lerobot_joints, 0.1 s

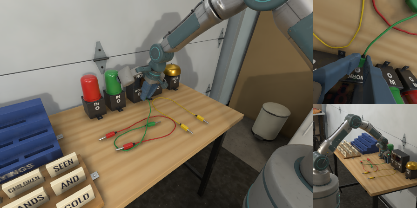R joints -31 44 88 8 29 2, 623 380 59, 26 24 -94, -40 91 12, 13. Torso joints 119. Base. Camera -51 550 471, 79 -28 -55, -31 -95 4
{"j1.pos": -31.2, "j2.pos": 43.6, "j3.pos": 87.7, "j4.pos": 8.4, "j5.pos": 28.7, "j6.pos": 2.3, "grip.pos": 14, "t1.pos": 119.0, "forward.pos": 0.0, "left.pos": 0.0, "turn_left.pos": 0.0}

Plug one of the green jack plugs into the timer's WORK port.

{"j1.pos": -31.0, "j2.pos": 45.1, "j3.pos": 84.9, "j4.pos": 8.3, "j5.pos": 29.9, "j6.pos": 2.1, "grip.pos": 0, "t1.pos": 119.0, "forward.pos": 0.1, "left.pos": 0.1, "turn_left.pos": 0.0}
